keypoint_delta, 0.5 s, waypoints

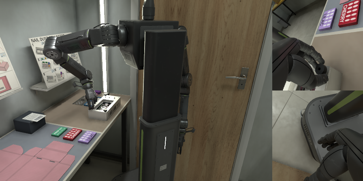R 343 889 1196, 29 82 49, -43 57 -70, 81, tips 13 -10 103, 18 89 104, 3 90 105, -11 90 102, -24 88 86. L -279 563 1150, 0 100 0, -50 0 87, 19, tips 13 -24 104, 21 -55 106, 5 -56 106, -8 -35 47, -18 -35 43. Base. Camera 1400, 1 36 93, 100 -2 0

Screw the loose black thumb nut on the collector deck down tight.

R501500500499501500498500500t500500500 L501499499474500459522501540t500502500i499498499m500498499r500501505l500502505 B500500500
